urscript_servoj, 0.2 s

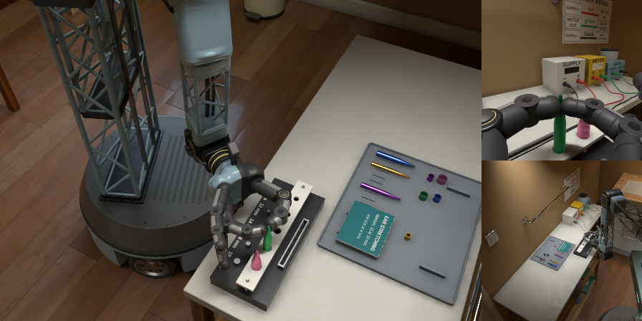R joints 66 84 2 110 -8 -108 89, 401 -620 119, 53 -85 8, -85 -53 -5, 0, tips 0 -14 158, 30 95 176, 0 9 160, -30 95 176. Torso joints 665. Base. Camera 406 -1126 881, -7 66 -75, 100 10 0
servoj([1.1433, 1.4635, 0.0372, 1.9216, -0.1334, -1.8840, 1.5488])
rq_move(255)
set_thumb([0.000, -0.014, 0.158])
set_index([0.030, 0.095, 0.176])
set_middle([0.000, 0.009, 0.160])
set_ring([-0.030, 0.095, 0.176])
set_torso([0.665])
set_base([0.000, 0.000, 0.0000])

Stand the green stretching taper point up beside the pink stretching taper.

servoj([1.1432, 1.4740, 0.0369, 1.9178, -0.1339, -1.8888, 1.5477])
set_thumb([0.000, -0.007, 0.154])
set_middle([0.000, -0.001, 0.154])
set_base([0.000, 0.000, 0.0001])
